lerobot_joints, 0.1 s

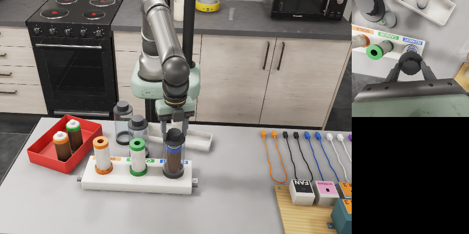R joints -4 39 14 69 -9 72 -1, 649 126 212, 0 0 -100, -31 95 0, 55. Torso joints 579. Base. Camera 1514 161 911, -81 -3 -59, -5 100 2
{"j1.pos": -3.8, "j2.pos": 39.5, "j3.pos": 13.6, "j4.pos": 69.3, "j5.pos": -9.2, "j6.pos": 72.2, "j7.pos": -0.7, "grip.pos": 50, "t1.pos": 579.4, "forward.pos": 0.0, "left.pos": 0.0, "turn_left.pos": 0.0}

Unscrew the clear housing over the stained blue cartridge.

{"j1.pos": -7.3, "j2.pos": 39.1, "j3.pos": 7.6, "j4.pos": 69.2, "j5.pos": -5.2, "j6.pos": 72.0, "j7.pos": 23.8, "grip.pos": 50, "t1.pos": 579.4, "forward.pos": 0.0, "left.pos": 0.0, "turn_left.pos": 0.0}
